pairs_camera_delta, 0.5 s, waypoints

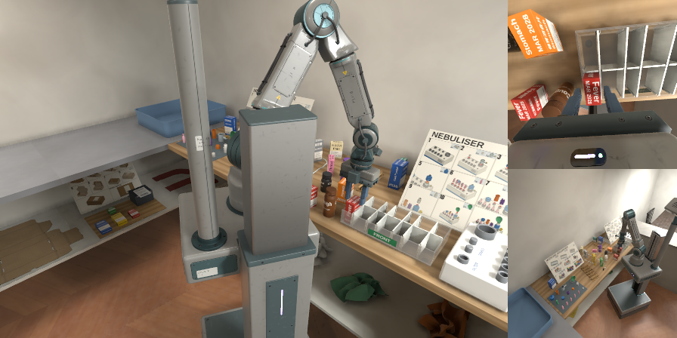R 336 97 997, 2 88 47, 70 33 -64, 42. Base. Camera 1450, -2 -89 -46

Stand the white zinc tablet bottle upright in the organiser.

position x=-34 y=-92 z=+13 rotation rx=-0.6 ry=+0.2 rz=-0.4 | base forward=+0 left=+0 turn_left=+0.0
